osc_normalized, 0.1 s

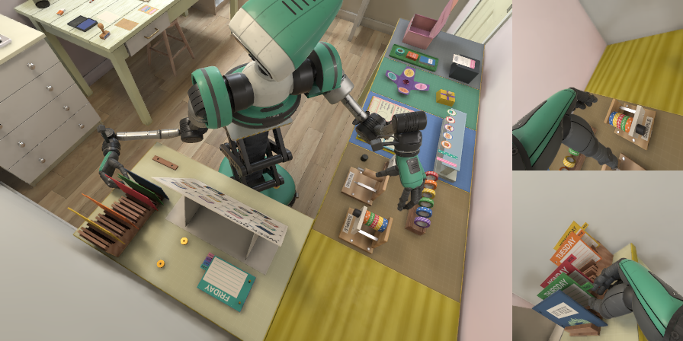R 90 -584 859, 84 54 -9, 54 -84 2, 11, tips 15 34 125, 21 60 125, 4 60 125, -13 60 122, -27 61 109. L 540 203 1055, 0 0 -100, -100 0 0, 96, tips 15 12 123, 21 -106 124, 4 -106 125, -13 -107 122, -28 -104 102. Base. Camera 673 -336 1739, -44 23 -87, 39 92 5

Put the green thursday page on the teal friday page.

[0.021, 0.019, 0.000, 0.000, 0.000, 0.000, 0.78, 0.000, 0.000, 0.000, 0.000, 0.000, 0.000, 0.000, 0.000, 0.000, 0.000, 0.000, 0.000, 0.000, 0.000, 0.000, 0.000, 0.000, 0.000, 0.000, 0.000, 0.000, -1.00, 0.000, 0.000, 0.000, 0.000, 0.000, 0.000, 0.000, 0.000, 0.000, 0.000, 0.000, 0.000, 0.000, 0.000, 0.000, 0.000, 0.000, 0.000]
